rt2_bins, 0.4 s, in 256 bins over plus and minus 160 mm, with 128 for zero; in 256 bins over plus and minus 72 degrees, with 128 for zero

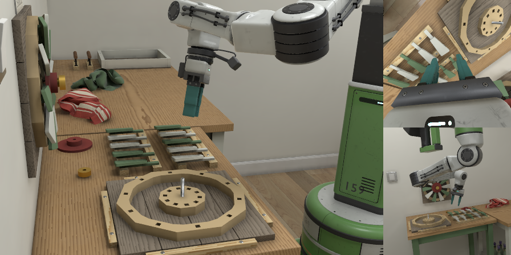R 626 -237 148, 29 5 -96, 85 46 28, 44. Base. Camera 1448 435 483, -73 -60 -33, -64 77 2

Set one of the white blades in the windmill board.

0 131 132 85 115 124 165 136 128 128 128
